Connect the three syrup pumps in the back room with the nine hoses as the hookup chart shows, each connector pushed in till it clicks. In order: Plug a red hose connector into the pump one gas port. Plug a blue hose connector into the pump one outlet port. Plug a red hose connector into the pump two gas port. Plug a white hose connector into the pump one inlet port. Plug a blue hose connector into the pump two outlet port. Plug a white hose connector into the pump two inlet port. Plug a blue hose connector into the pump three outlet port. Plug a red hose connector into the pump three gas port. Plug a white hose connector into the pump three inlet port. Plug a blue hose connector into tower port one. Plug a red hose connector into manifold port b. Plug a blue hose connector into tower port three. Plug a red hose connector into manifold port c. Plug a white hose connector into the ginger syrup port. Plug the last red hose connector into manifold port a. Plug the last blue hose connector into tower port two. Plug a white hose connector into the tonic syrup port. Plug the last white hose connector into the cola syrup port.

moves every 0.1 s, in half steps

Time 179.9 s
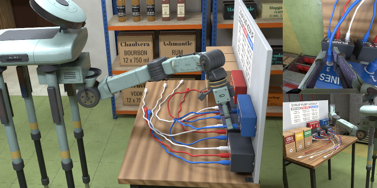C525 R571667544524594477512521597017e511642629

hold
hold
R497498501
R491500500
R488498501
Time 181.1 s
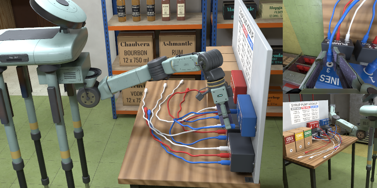C525 R569667544524594477512521597017e511642631

R503502499
R504502500
R506500501
R507500499
R508500497
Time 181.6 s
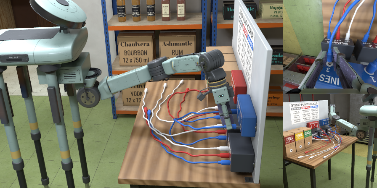C525 R570667544524594477512521597017e511643630

R507500499
R507500499
R505502498500500500500
hold
hold
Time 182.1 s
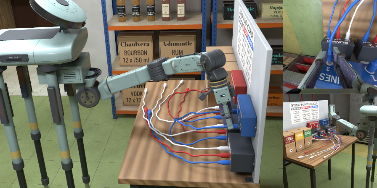C525 R571667544524594477511521597017e511643628

R510500498
R515500497
R520502497499500497500
R520502497498500495500
R522502496
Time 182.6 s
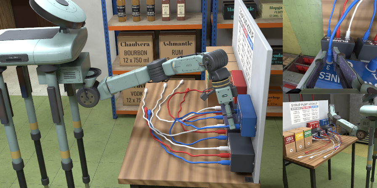C525 R573667544524595477512520597017e510643626

R524502497499498493500
R525502495
R520502497
hold
hold
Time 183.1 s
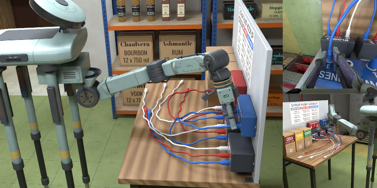C525 R574667544524595478511519597017e510643624

R513502497496500495500
R504502500496500498500
R500500500498500499500
R496500500499500502500
hold
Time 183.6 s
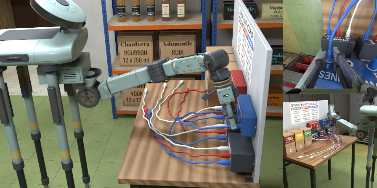C525 R574667544524594477512521597017e511643626

R496500500
hold
hold
R498500499
R500500500502500501513
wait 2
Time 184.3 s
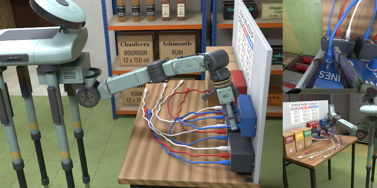C525 R574667544524594478512520597028e510643626

R500500500
R500498500
R496486503
R492472507e493478505
R486454518
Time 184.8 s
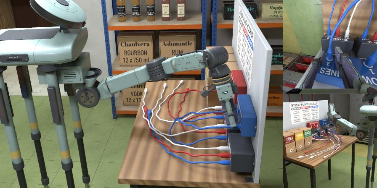C525 R573663545524594478512520597030e510641626

R482444531500496500500
R479458554500490500500
R480482578502486501500
R480496595504482502500e500492595
R476500603504480502500e493490600
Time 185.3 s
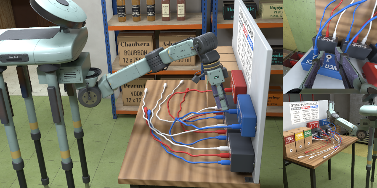C525 R568655564527595482500519598030e509636643

R475502604503480504500e488494597
R475504609503478504500e483496597
R475504609504478505500e477496592
R475502609505478503500
R474502606504480502500
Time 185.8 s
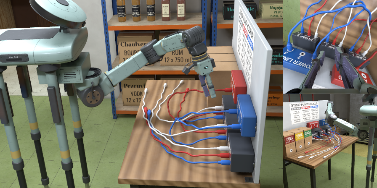C525 R561656593529595490480516597030e504635668

R475502609503480504500
R476502607504480505500e462498573
R475502604504478505500e457496570
R475502604503478504500e456500567
R476502607503478504500e454506566
